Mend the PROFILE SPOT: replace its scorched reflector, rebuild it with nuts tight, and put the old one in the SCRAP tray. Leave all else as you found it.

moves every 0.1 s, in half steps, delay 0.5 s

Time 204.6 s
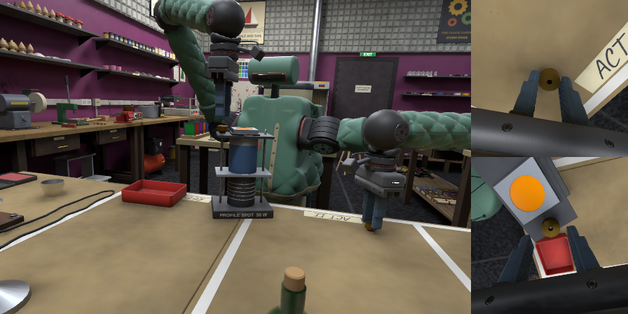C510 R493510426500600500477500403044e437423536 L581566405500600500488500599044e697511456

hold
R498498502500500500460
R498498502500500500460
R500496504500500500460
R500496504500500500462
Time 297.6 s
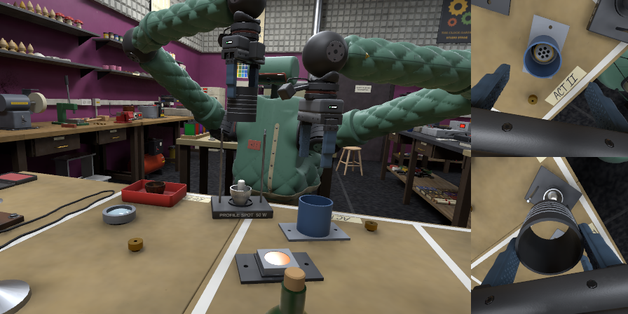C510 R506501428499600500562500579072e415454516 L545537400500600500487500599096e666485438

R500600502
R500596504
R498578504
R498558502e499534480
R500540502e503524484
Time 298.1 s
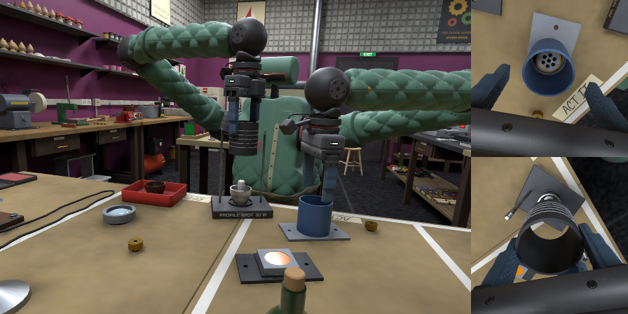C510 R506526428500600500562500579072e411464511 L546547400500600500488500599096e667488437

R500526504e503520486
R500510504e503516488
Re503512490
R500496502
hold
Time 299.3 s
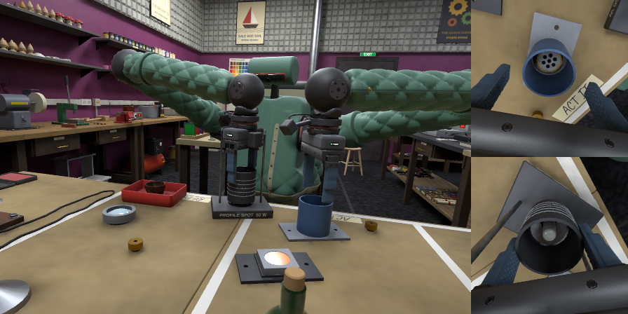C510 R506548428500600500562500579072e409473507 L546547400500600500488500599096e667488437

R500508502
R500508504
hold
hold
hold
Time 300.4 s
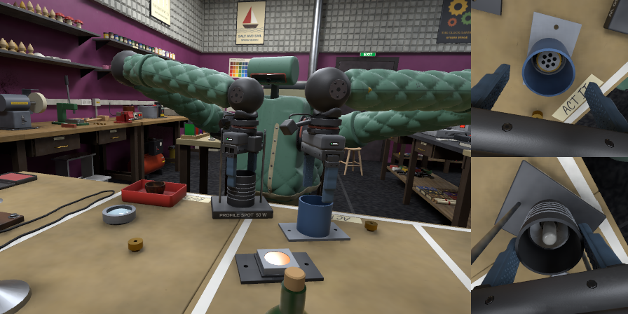C510 R506551428500600500562500579072e409475506 L546547400500600500488500599096e667489437

L500536502
L500524502
L500510502
hold
L498496504
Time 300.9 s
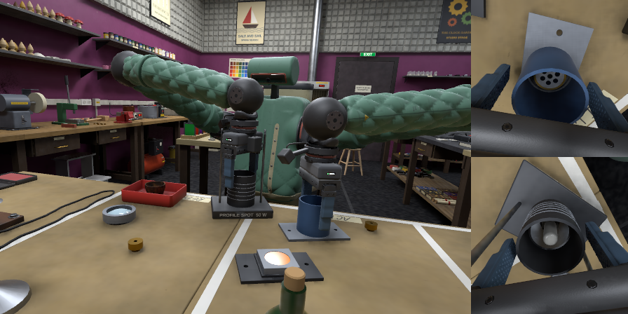C510 R506551427500600500562500579088e409475506 L546564399500600500489500599096e666495435

L498496504498500498477
hold
L500496502500500500500
hold
hold
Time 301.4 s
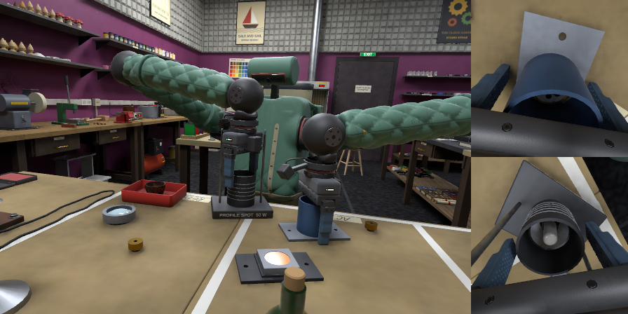C510 R506551428500600500562500579088e409475506 L546569399500600500489500599096e666496434

hold
L500498502500500500491
hold
hold
R500476502 L498478504
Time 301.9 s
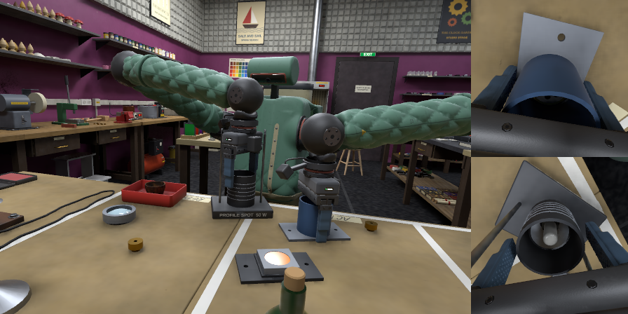C510 R506551428500600500562500579088e409475506 L546569399500600500489500599079e666496434

R500452502 L498456504e492484499
R500422504 L494424508e490474501
R498408506 L487402511e486468501
R484414501500496500500 L481394517e478462501
R464430494500490500503 L473392520e472458498
R437464486500480500500 L466398524e466458496
R417488479500474498500 L462400528e462454496
R405512476500470500500 L456402531e458456495
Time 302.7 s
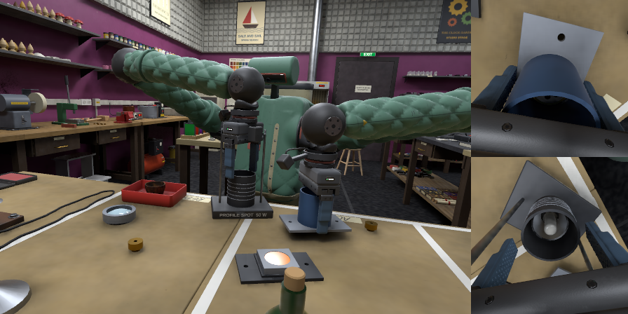C510 R506540427500600500562500579088e410469509 L545559400500600500489500599079e666491435

R403522476498470500500 L452402537e452450497
R405534476500470500500 L449406541e446450497
R407536478500470500500 L445410543e442450496
R409542478500470500500 L439418546e436452494
R409544478498470502500 L435426550e432452496
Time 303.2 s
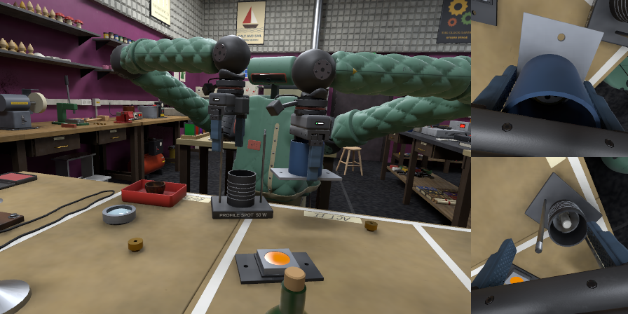C510 R489529423500600500546500589091e402471515 L536530406500600500489500599079e659479436

R411550478498472502500 L428440554e428456495
R413548478500474500500 L428458554e428464493
R413550478500472500500 L437486546e435476490
R417550479500472500500 L452514537e449492487
R427546481500476500500 L472536524e465510482
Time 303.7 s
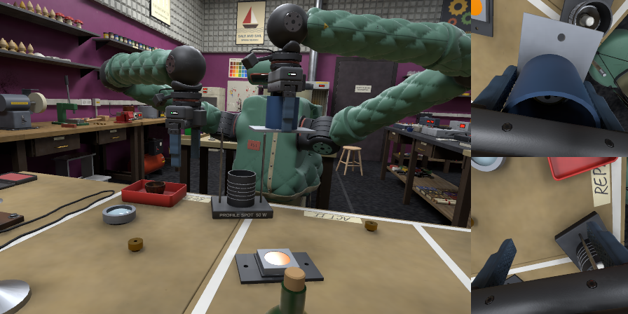C510 R467539417501600500523499597091e391483519 L523510416500600500489500599079e645464437

R439538484498480500500 L487540513e479516483
R457526489498486502500 L496536506e487516485
R468518494500490502500 L500524504
R486508499 L500510504
hold
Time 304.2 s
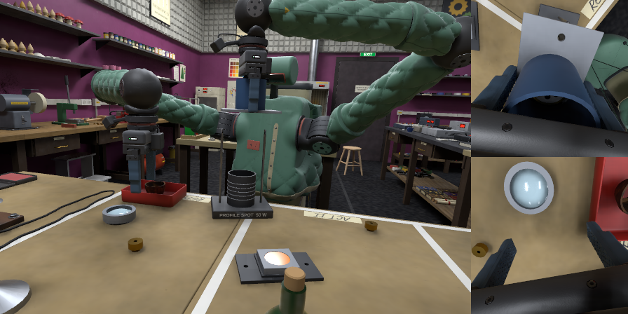C510 R444553410501600501498499600091e384494522 L507507427501600500489500599079e632458435

R500496502 L500496502
hold
hold
hold
hold
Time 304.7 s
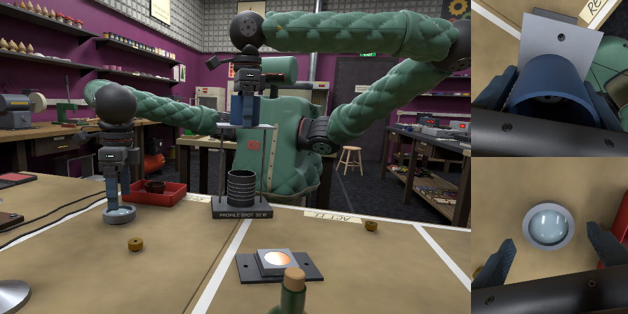C510 R436559408500600501488499599091e383497523 L506515428500600500489500599079e632460434

hold
L498496502500498500500
hold
L500498502
L500502504
L500504504
L500504502
L500494502
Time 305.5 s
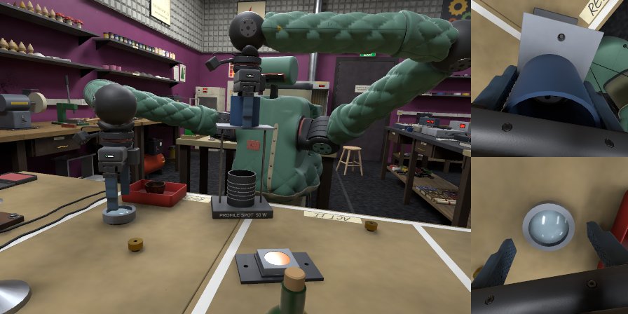C510 R436559408500600500488500599091e383497523 L506515427500600500488500599079e632460434

hold
hold
hold
hold
hold
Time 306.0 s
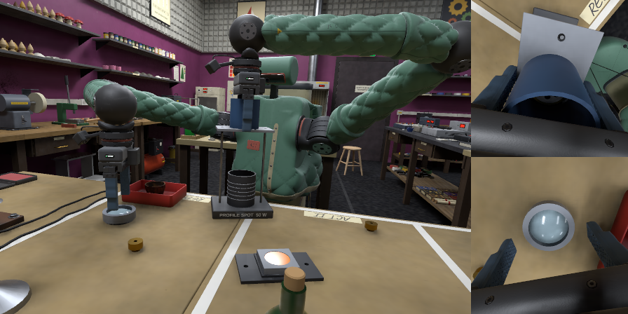C510 R436559408500600500488500599091e383497523 L506516427500600500488500599079e632461434

hold
L500496504
hold
L500498504
L500498504500502500500
L500500504
L500502502
L500504502
L500504504
L500504504
L500504502
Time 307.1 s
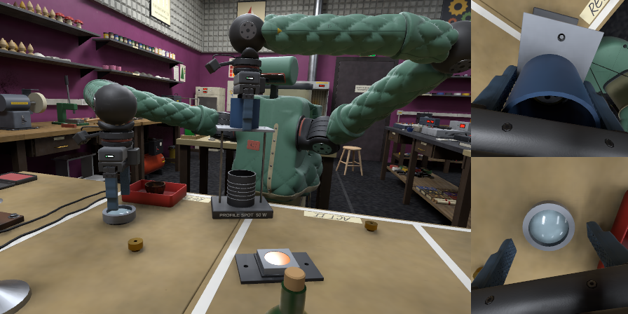C510 R436559408500600500488500599091e383497523 L506516428500600500489500599079e632461433

L500506502
L500504504
L500500504
hold
L498496502
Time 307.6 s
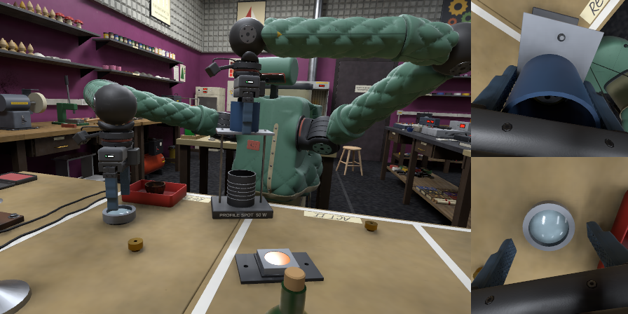C510 R436559408500600500488500599091e383497523 L506519427500600500489500599079e632462433

hold
hold
hold
L500512504
L500534504e489514487
L500558502e487522483
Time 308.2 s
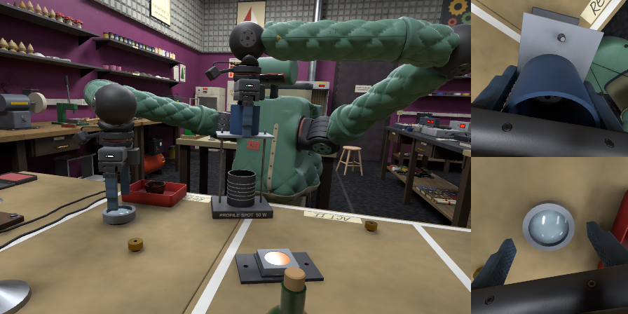C510 R436559408500600500488500599091e383497523 L506520427500600500489500599079e632463432

L500570502e487530479
L500566502e487532479
L500554504e487528481
L500540504e487522485
L500528504
L500518502
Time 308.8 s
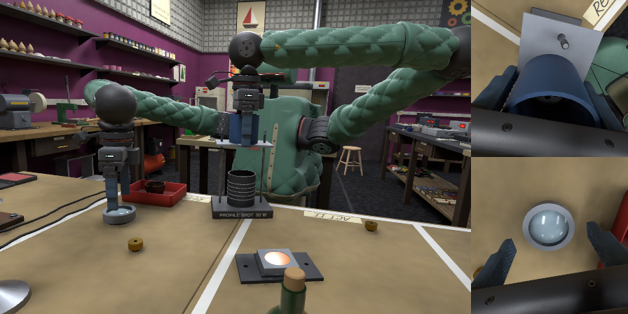C510 R436559408500600500488500599091e383497523 L506529428500600500489500599079e632467430

L500512502
hold
hold
R498512502 L500500504500500500517
R498526502
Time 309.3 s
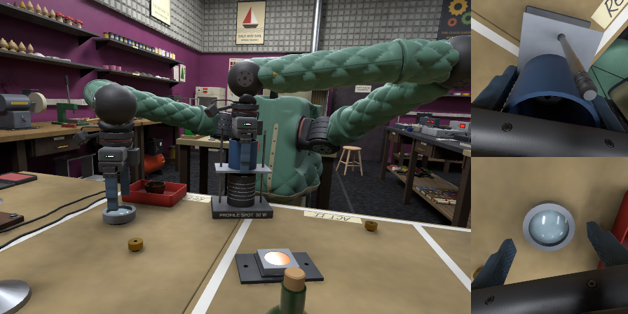C510 R436559408500600500488500599091e383497523 L506543427500600500489500599079e631471428

R498532502
R498528502
R500524502 L500496502
R500518502
hold
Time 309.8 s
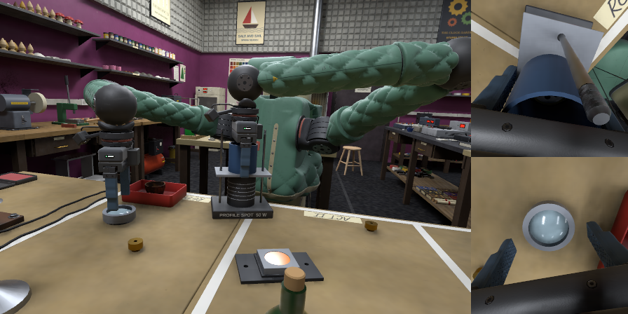C510 R436561408500600500488500599091e383499523 L506544428500600500489500599085e631471428

hold
R500496504498500500474
hold
R500496502
hold
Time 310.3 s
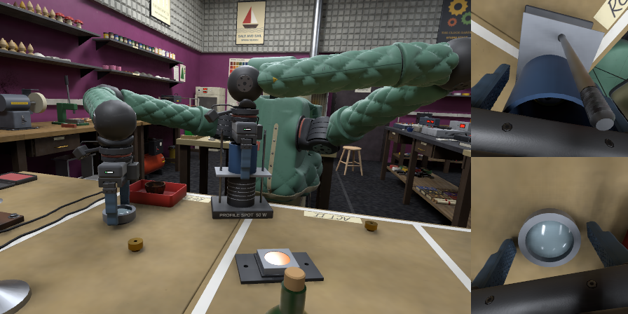C510 R435568407500600501488499599091e382502522 L506544427500600500489500599096e631471428

hold
hold
R500496504500500500491
hold
hold
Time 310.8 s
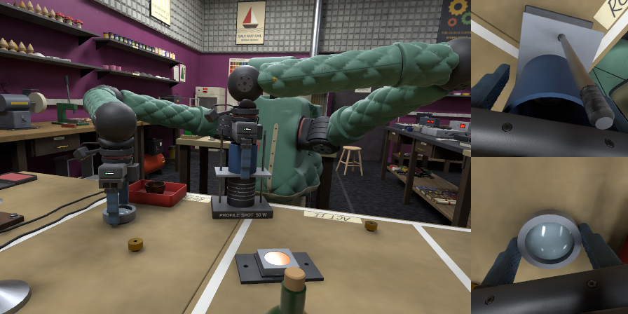C510 R435568407500600500488500599071e382502522 L506544427500600500489500599096e631471428

hold
R500478502 L500474504
R504456502 L500448504
R512426505 L500418504e493474512
R521408509 L500398502e493466516
R533398512 L500392496e491468515
R543400515e525456488 L503406486e491478509
R555406518e527456486 L509436460e494494502
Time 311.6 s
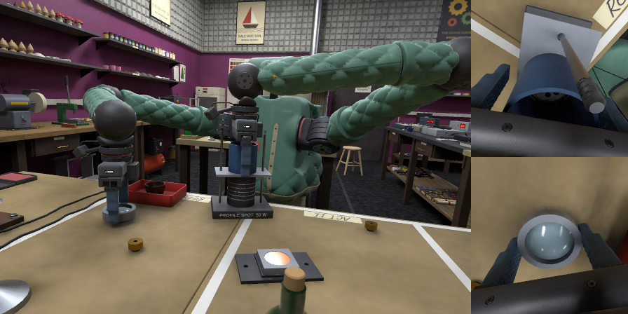C510 R435564407500600500488500599071e382500523 L506539427500600500489500599096e632470428

R563412520e529462484 L514466435e499510492
R571420521e531466480 L520500411e499528484
R575422521e533466480 L522524401e499536480
R579428523e533468478 L522540401e497540478
R584432527e536468476 L522548405e494542476
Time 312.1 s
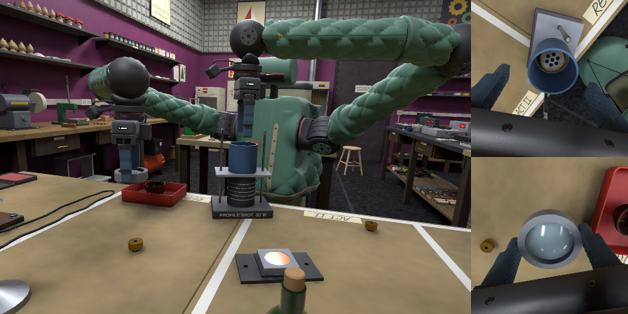C510 R445540410500600500488500599071e386488523 L507516424500600500489500599096e633462433

R586438530e538468476 L520556409e492542475
R588442530 L520560413e488544475
R590448528 L517564417e486544475
R594454528 L517570417e484544475
R596462530 L517572421e482544475
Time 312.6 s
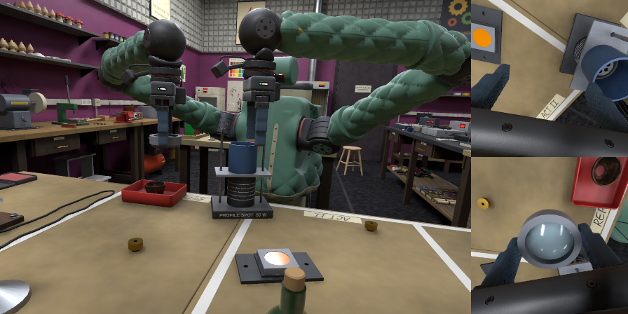C510 R465521416500600500488500599071e394476520 L513523398500600501489499599096e635470430

R596470530 L517574427e480546475
R586484530 L514572439e479544477
R573504525 L509566454e479542479
R543526517 L504548474e483530485
R521544509 L501536488
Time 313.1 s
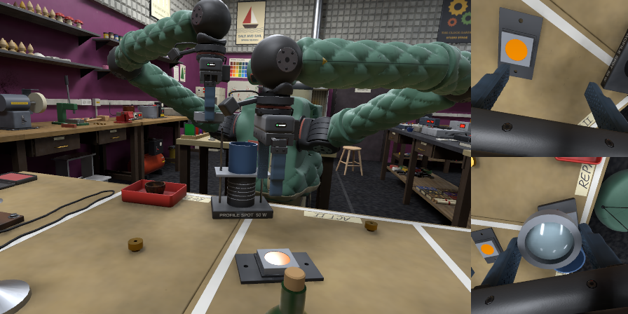C510 R492508423500600500488500599071e405466516 L518543373500600501489499599096e634480425

R506552506 L500516498
R500550504
R500538504 L500496502
R500524504
R500510502
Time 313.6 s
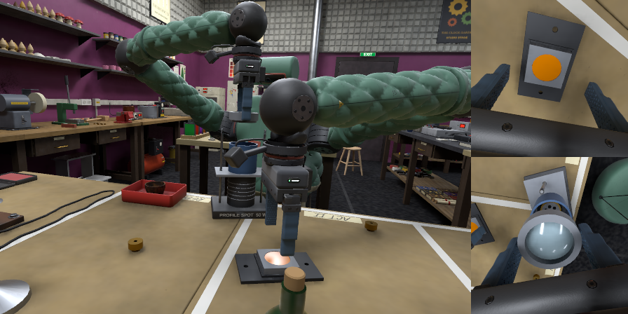C510 R506513427500600500488500599071e411465511 L520557364500600500489500599096e633487421

hold
hold
hold
hold
R498496504
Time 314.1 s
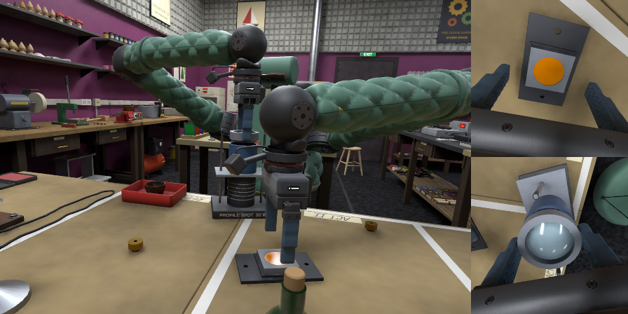C510 R506522428500600500488500599071e409470509 L520558364500600500489500599096e633488421

R498498504
hold
R500500502
R500502502
R500506504
R498506504
R498504504
hold
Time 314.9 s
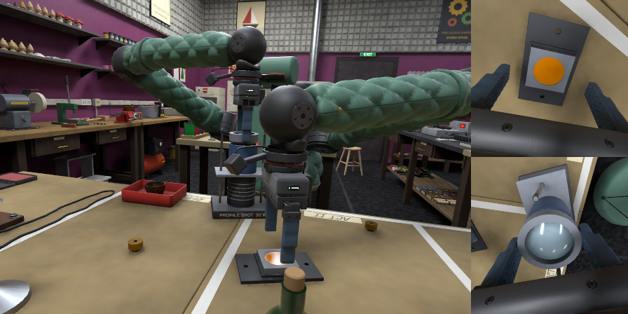C510 R506523427500600500488500599071e409470509 L520558364500600500489500599096e633488421

hold
hold
R500498502500500500519 L500512502
L500528502
L502538502
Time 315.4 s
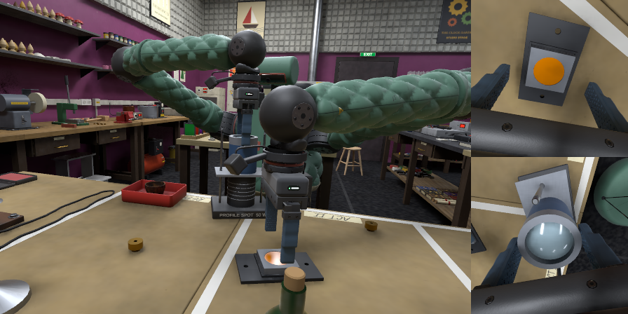C510 R506525428500600500488500599071e409471509 L520558364500600500489500599096e633488421

L500536502
L500528502e487518491
L500518504500498502500e486510493
L500506504e486510493
L500500504500500500500
hold
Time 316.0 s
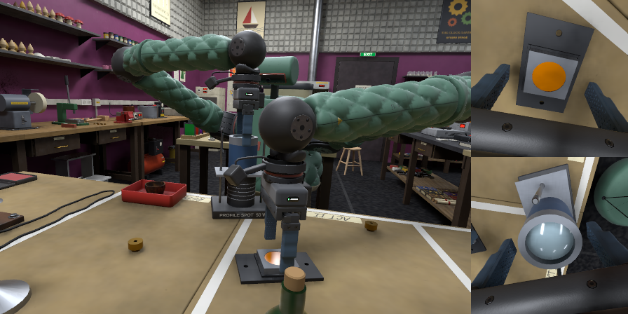C510 R506525427500600500488500599090e409471509 L521565364500600500489500599096e633492420

L498496502500500500477
hold
hold
hold
hold
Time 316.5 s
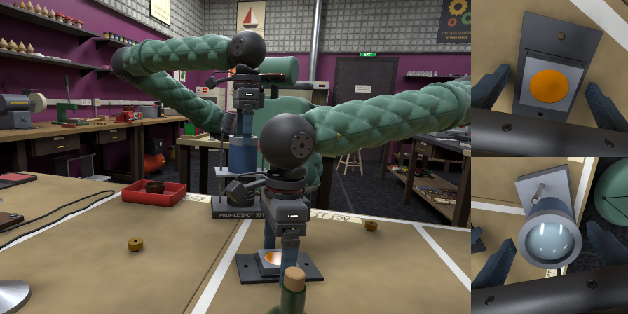C510 R506525427500600500488500599090e409471509 L521569364500600500488500599096e633492420

hold
L500496502500500500491
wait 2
R500476504e508496495
R498454502500498500500e512486497
R492434495500492500500
R481430485500484500460 L500492504
R464446466500470500460 L500476504
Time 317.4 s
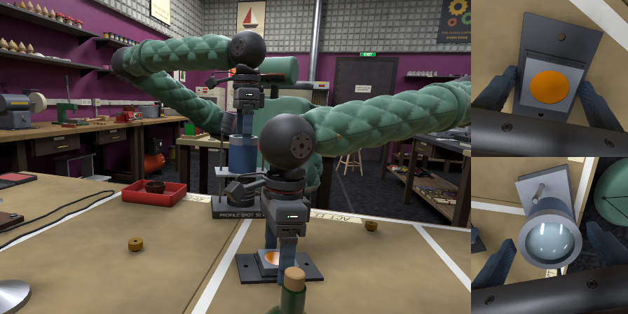C510 R506525427500600500488500599090e409471509 L521569364500600500488500599079e633492420

R447470449500456500460 L498456506
R438494440500448500475e500542474 L495430512
R438512440500446500500e500546474 L495412520
R438522440500444500500 L494398534e493466510
R438530442498446500500 L491398548e493462512
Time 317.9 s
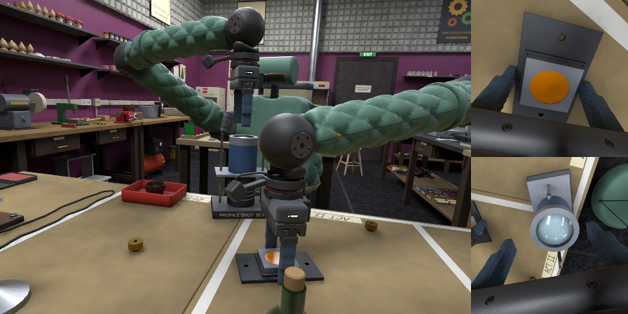C510 R501510422500600500472500596058e410467510 L521566364500600500488500599079e633492420

R439536444498448500500 L488404557e491464511
R440542442498448502500 L486410565e491466511
R444544442498450502500 L483420571e491470509
R445550444500450500500 L483422579e489470509
R447554449500452500500 L481430583e489472509
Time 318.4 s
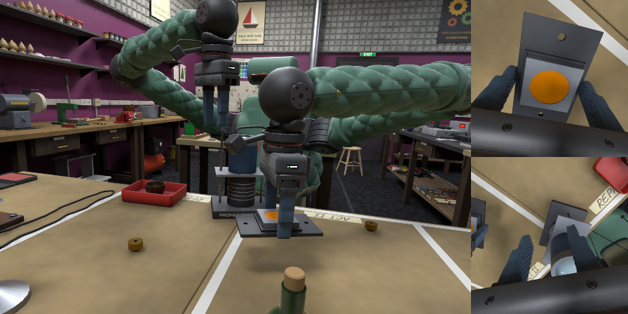C510 R486514407500600501433500575044e408477505 L519546370499600500488500599079e634483424

R447556449498454500500 L480436589e487472509
R447560451498454500500 L480440593e487470511
R451564453498458502500 L478446595500500500500
R453572455498460502500 L478450599
R460574461500464500500 L478458597e480474507
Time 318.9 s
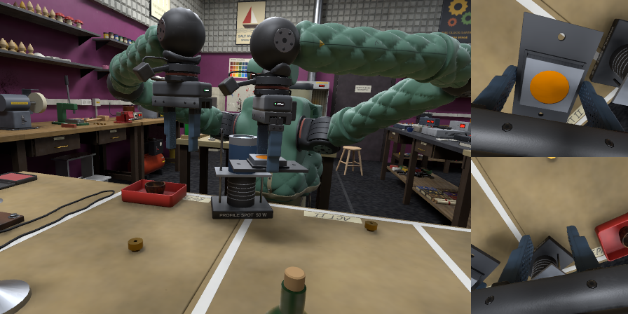C510 R471527391500600501407500537044e408489500 L515526389500600500488500599079e636473428

R470572472500472500500 L480468591e480476507
R479568481498480500500 L481476585e478480505
R487550491498490500500 L486494563e480492499
R494534498 L489504545
R498514500 L494514524
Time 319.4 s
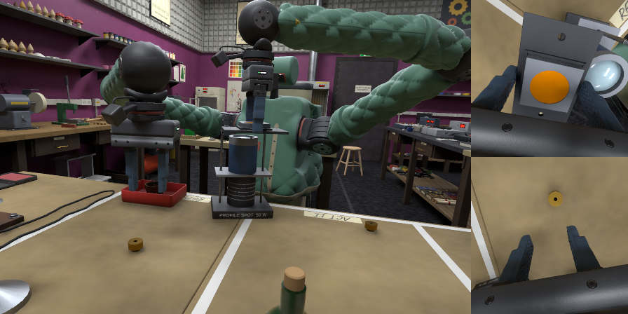C510 R458548377500600501400500497044e410502495 L509512416500600500488500599079e634464433

R500504502 L499516510
L500510502
hold
hold
hold
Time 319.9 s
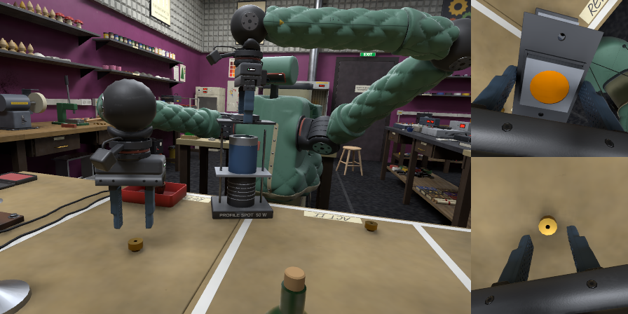C510 R456559375500600501400500490044e410509493 L506512428500600500488500599079e632460434

hold
hold
L498498502
hold
L498498504
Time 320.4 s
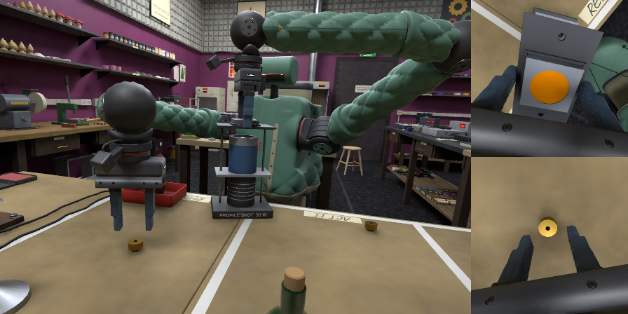C510 R455559375500600500400500491044e409509493 L506514428500600500488500599079e632461434

L500500504
L500504504
L500506502
L500508502
L500508504
L498506504
L498506504
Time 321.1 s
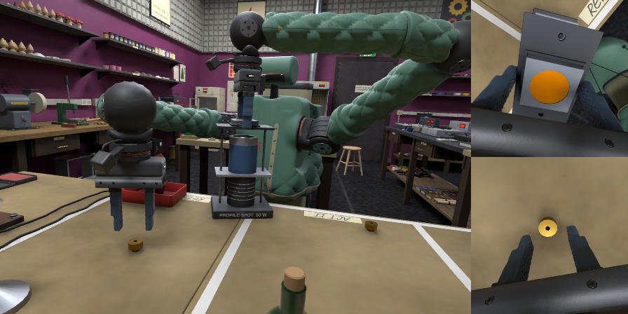C510 R455559375500600500400500491044e409509493 L506515428500600500488500599079e632461434

L500506502
L500506502
L500506502
hold
L500496504
